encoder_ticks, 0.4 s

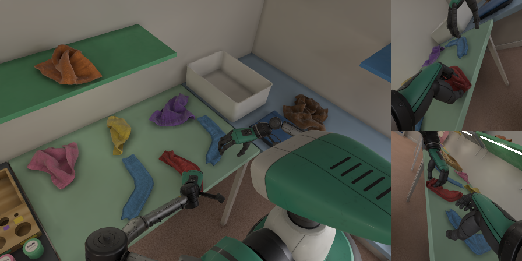R joints 0 62 3 115 101 -53 -49, 451 -243 74, 16 28 -95, 50 80 32, 71, tips 15 4 124, 21 89 125, 4 89 125, -13 90 122, -27 91 108. L joints 92 38 -112 120 22 -38 69, 435 -42 23, 14 -17 -98, -65 72 -22, 17, tips 15 -30 124, 21 -62 125, 4 -62 125, -13 -62 122, -28 -64 109. Torso joints 214. Base. Camera 12 437 1015, 48 -50 -72, -65 -76 9
2047,2757,2078,3355,3200,1445,1490,71,15,4,124,21,89,125,4,89,125,-13,90,122,-27,91,108,3100,2478,772,3408,2304,1613,2836,17,15,-30,124,21,-62,125,4,-62,125,-13,-62,122,-28,-64,109,214,0,0,2048

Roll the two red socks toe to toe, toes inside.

2047,2757,2078,3355,3201,1445,1490,70,15,3,124,21,89,125,4,90,125,-13,90,122,-27,92,109,3099,2470,776,3400,2305,1613,2836,27,15,-26,124,21,-68,125,4,-68,125,-13,-69,122,-28,-71,109,214,0,0,2048
